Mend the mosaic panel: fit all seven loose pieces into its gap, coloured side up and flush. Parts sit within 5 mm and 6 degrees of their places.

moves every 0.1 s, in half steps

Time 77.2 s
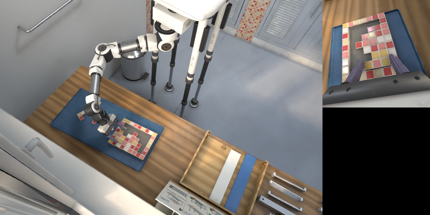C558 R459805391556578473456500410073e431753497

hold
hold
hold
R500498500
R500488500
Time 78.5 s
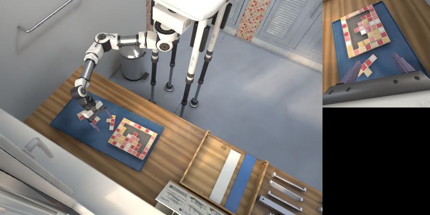C558 R435798406549579463439500420090e428748516

R396502564501524502500
R397504565501524502500e503492555
R399506564503522501500
R404510558503522501500
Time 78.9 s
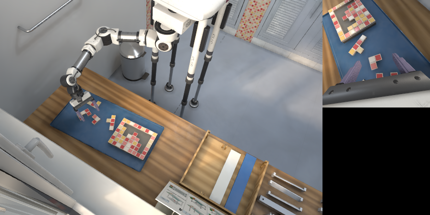C558 R413798420541580456427500432090e429747527

R418518550501520502500
R444528534501512502500
R469534519501506502500
R488526507
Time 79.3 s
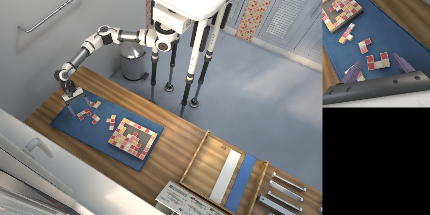C558 R400803427536581453420500440090e429750530

hold
hold
hold
R502512499
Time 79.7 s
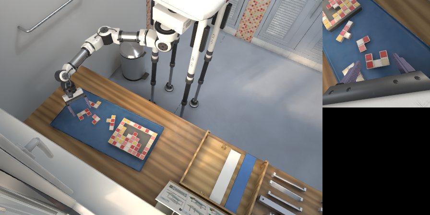C558 R400805428535581453420500440090e430750531

R503522501
R503528501
R500524500
R500516500
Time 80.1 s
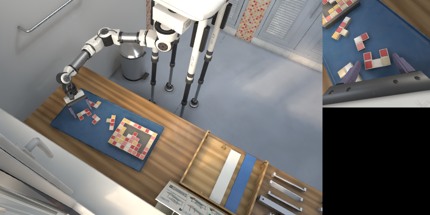C558 R400810428535581453420500440090e430753530

R500508500500502500476
hold
hold
hold
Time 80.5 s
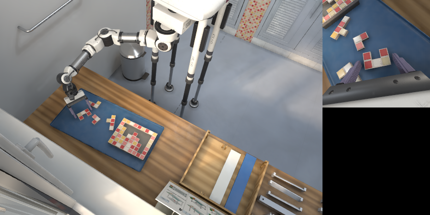C558 R400811428535581453420500440082e430753531

hold
hold
R500498500
R500486500
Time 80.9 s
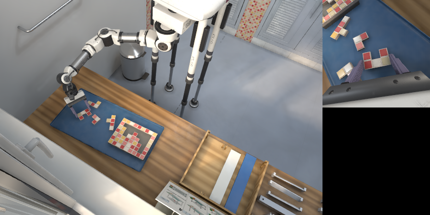C558 R400810428535581453420500440073e430753531

R503472498
R517454494500506500504
R538446486500514500500
R573456474500528500500
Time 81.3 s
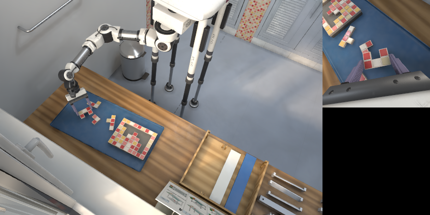C558 R406801426531581450415500447073e430749534

R604472462500540500500
R621486457500546500500
R622492458499548498500
R614496461501544497500
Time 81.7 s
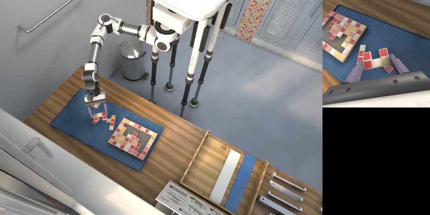C558 R430798417513581442403499477073e431736540

R605498464501540497500
R601500466501538497500e497454453
R601502466500538500500e487526452
R599502463500540500500e482556436
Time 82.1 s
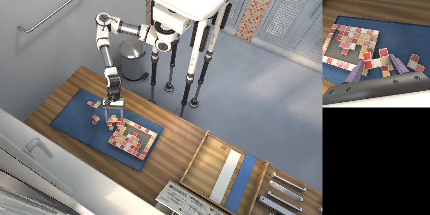C558 R452798410497581441400499504073e430727530

R604500460500544500500e486548403
R612502457500548500500e492538371
R609508459498546501500e505530354
R593514464498540501500e517512359
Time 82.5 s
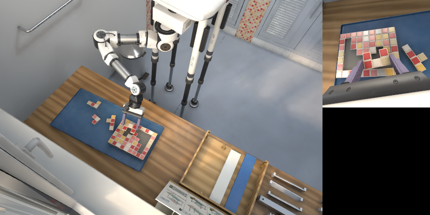C558 R475799401479580444406499535073e429736506

R564520478500526500500e521510396
R535524488500514500500e512512443
R514520496499506498500
hold
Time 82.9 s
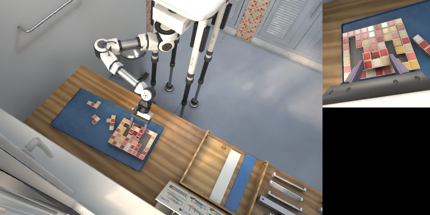C558 R481803398474580446410500544073e432738491

hold
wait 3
R499500498
R499502498
R501504497
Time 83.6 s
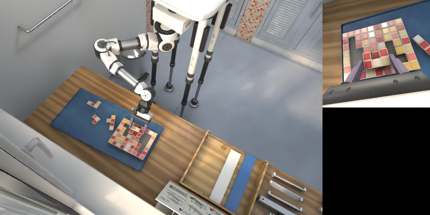C558 R481804398474580446410500544073e432738491

R499506498498500501500
R500506500
R500506500
R500508500
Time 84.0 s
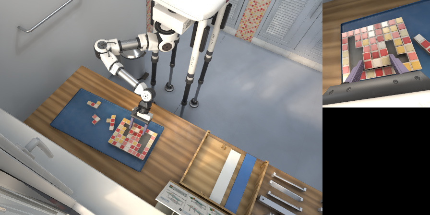C558 R481805398473580446410500544073e432739490

R500508500
R500508500
R500508500
hold
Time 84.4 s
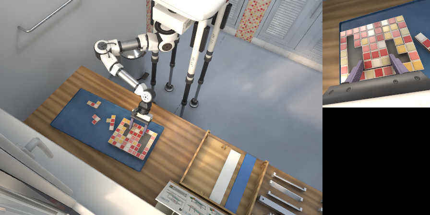C558 R481807398473580446410500544073e432741490

hold
hold
R500500500500500500510
R500500500500500500509
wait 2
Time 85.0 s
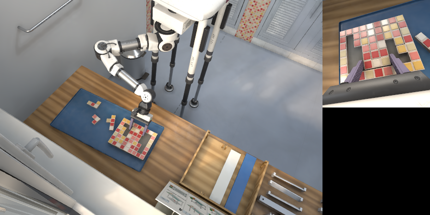C558 R481807398473580446410500544082e432741490

hold
hold
R500494500
R500482500
R493470507500506500460
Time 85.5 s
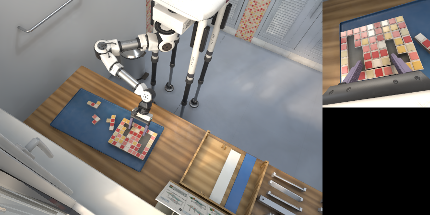C558 R481805398473580446410500544082e432740490

R474460518500516500460
R450462533500532500472
R423474550500550500500e491482536
R402486562500562500500e491488543
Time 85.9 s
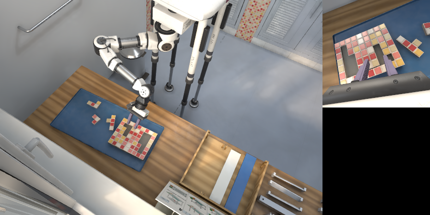C558 R471798405462580453422500563040e431736496

R395492569500566500500
R395496569501568502500
R394498567501568502500
R395500569501568502500
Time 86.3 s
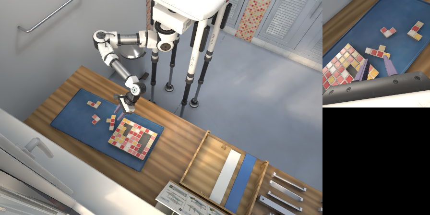C558 R449797419445580476460500592040e429736506

R393502570501568502500
R395504569501568502500e501474528
R395506569501566502500e503454524
R398506567501564502500e504452518
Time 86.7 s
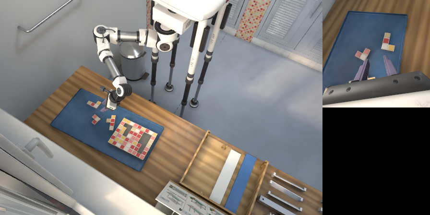C558 R427798434439579505508500600040e429732513

R406512562500560500500e502478518
R424522549500548500500e499508510
R453534531500530500500
R477534516500516500500
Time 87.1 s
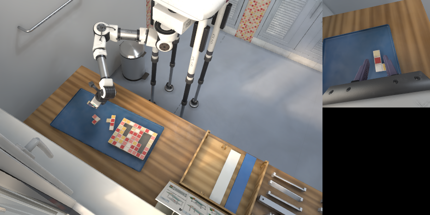C558 R411802444445579525542500591040e429732516

hold
hold
hold
R499510498
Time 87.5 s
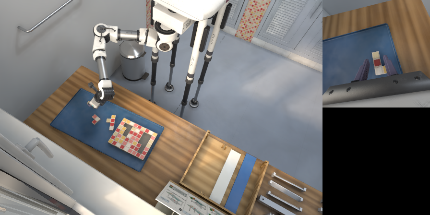C558 R410804445445579527544500590040e428733515

R499518498
R499520498
R500518500
R500512500
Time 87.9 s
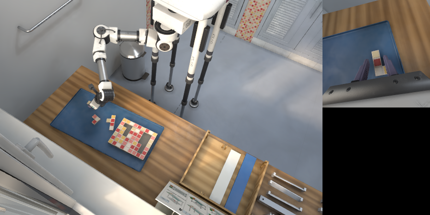C558 R410808445445579527544500590040e428735515

R502506499500500500476
hold
R500502500
hold
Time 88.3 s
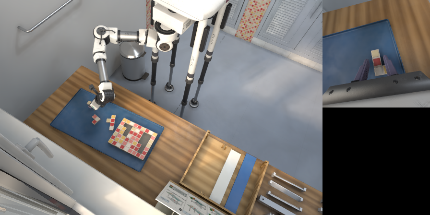C558 R410809445445579527544500590040e428736514

hold
hold
hold
hold
R500496500
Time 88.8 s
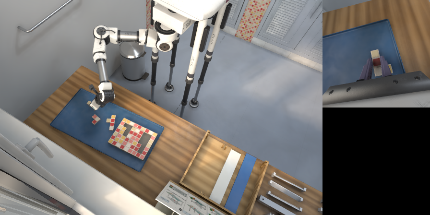C558 R410809445445579527544500590023e428736515

R500486500
R502472499500498500500
R513456490500490500500
R527448479500478500500
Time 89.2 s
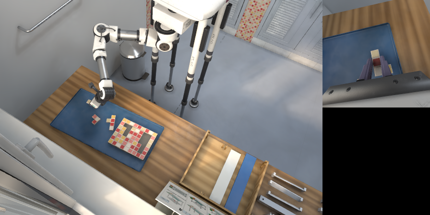C558 R411802443444579524540500592023e428733515

R552458459501460502500
R574474441501442502500
R587486431500432500500
R590492429500430500500
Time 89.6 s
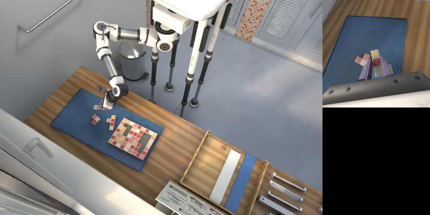C558 R427797431438579499498500600023e429727513

R590496429500430500500
R592498428500430500500
R590500429499430498500
R590500429499430498500
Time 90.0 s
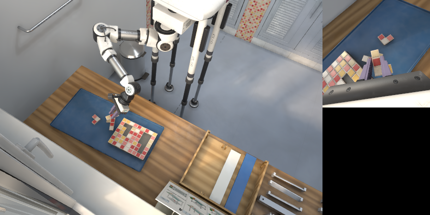C558 R446797416447579469450499586023e430726507

R588502430499430498500e504494479
R588506430499430498500e504494476
R576510437498438501500
R562514448498450501500
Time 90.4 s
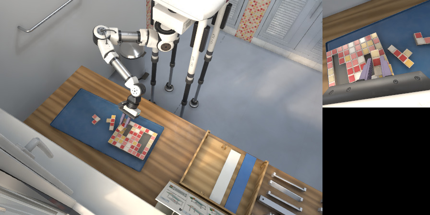C558 R464798402466578448416499554023e431725502

R540522466499468498500
R520526483499484498500
R509518495500494500500
R502506499500498500500
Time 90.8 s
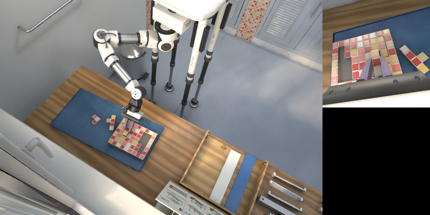C558 R468802398472578444410499544023e431729499

hold
hold
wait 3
R498502501503502498500
hold
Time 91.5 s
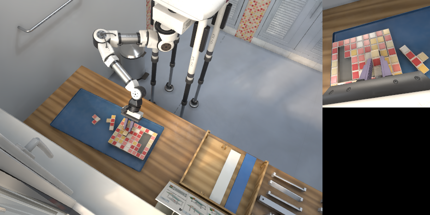C558 R468802399473579445410500544023e431729499

R500504500
R500506500
R500508500
R500506500
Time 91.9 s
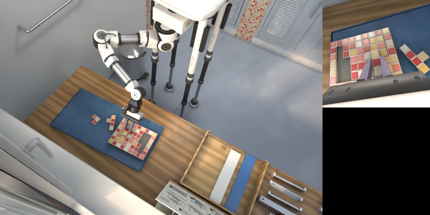C558 R468804399473580446411500545023e431729499

R500506500
R500506500
hold
hold
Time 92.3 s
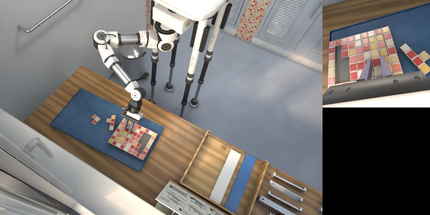C558 R468805399473580446411500545023e431730499

hold
R501500502500500500510
R501500502500500500509
R500500500
hold
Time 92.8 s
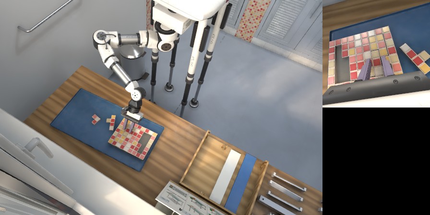C558 R468805399473580446411500545033e431730499

hold
hold
R500494500
R500482500
R489470505501502502533
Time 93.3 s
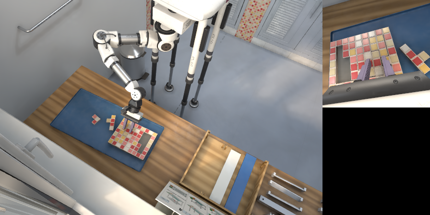C558 R468803399473580446411500545032e431729499

R469466514501504502500e501468528
R442470524500508500500e498468550
R418482534499510498500e495476573
R400492540497512499500
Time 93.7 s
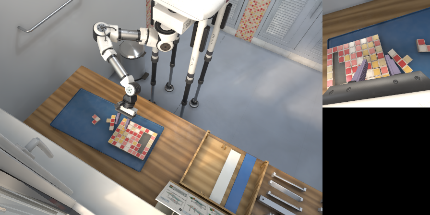C558 R457797403470580447413500549057e430723509

R392498545498514501500
R392500545498516501500
R392504545498516501500e506492567
R397510542498514501500
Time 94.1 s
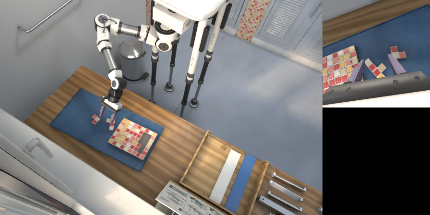C558 R434797413464579450419500558065e430723525

R406514538500512500500
R429524529500510500500
R459534518
R484532508
